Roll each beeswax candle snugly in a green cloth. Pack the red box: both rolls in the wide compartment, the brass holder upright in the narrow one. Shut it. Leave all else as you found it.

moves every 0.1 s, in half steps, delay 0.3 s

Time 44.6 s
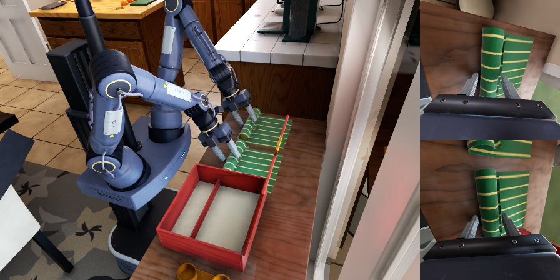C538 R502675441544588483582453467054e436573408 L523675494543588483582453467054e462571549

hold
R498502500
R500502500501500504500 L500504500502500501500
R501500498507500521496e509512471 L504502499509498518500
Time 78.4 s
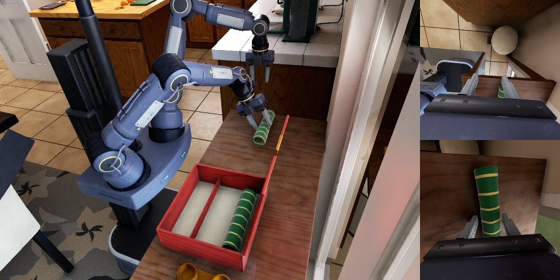C538 R537676487543588482582453467042e461592446 L539651537500600500593500463053e464574554

R498502500500500500495
hold
hold
hold
R498476499
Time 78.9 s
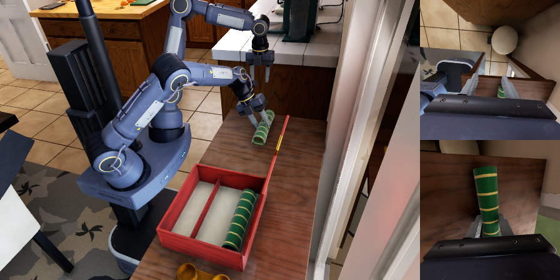C538 R537676487543588482582453467037e461593446 L539651537500600500593500463053e464574554

R498450499
R498424499
R497414495
R491412480
R482422459500500502500
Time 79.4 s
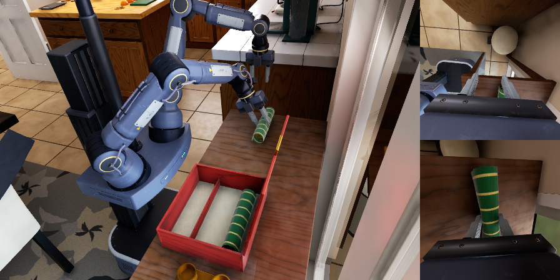C538 R537669487543588482582453467037e459590445 L539651537500600500593500463053e464574554

R470450429503500503500
R462478406503500505500
R457492393501500506500
R455496396501500506500
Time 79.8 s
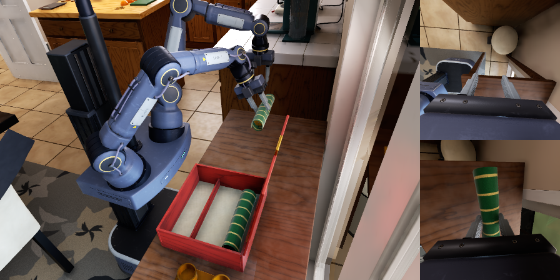C538 R535652481542589483582454467037e453582436 L539651537500600500593500463053e464574554

R455498396501500506500
R455498396501498506500
R455498396504500507500
R455496394504500507500
